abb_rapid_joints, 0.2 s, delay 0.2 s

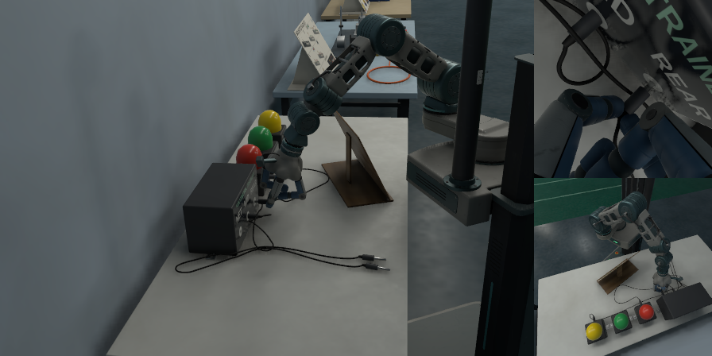R joints -13 -82 46 92 11 22 114, 244 557 50, 16 35 -92, 90 -44 -1, 0, tips 0 -11 158, -24 0 99, 0 8 152, -21 0 125. Torso joints 590. Base. Camera -1146 994 833, 86 -27 -44, -32 -94 -6
MoveAbsJ [-12.7,-81.6,46.0,91.7,11.5,22.2,114.4], vmax, fine, tool0;
g_MoveTo 0.1;
Set_thumb [0.0,-11.2,157.6];
Set_index [-23.6,0.0,98.6];
Set_middle [0.0,7.9,152.5];
Set_ring [-21.2,0.0,124.7];
Set_torso [589.9];
Set_base [0.0,0.0,0.0];

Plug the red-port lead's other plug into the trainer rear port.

MoveAbsJ [-12.7,-79.4,47.1,89.7,11.6,20.9,113.4], vmax, fine, tool0;
g_MoveTo 0.0;
Set_thumb [0.0,8.0,146.6];
Set_index [-23.7,0.0,98.8];
Set_middle [0.0,-5.7,144.3];
Set_ring [-20.3,0.0,125.0];
Set_base [-0.1,0.0,0.1];
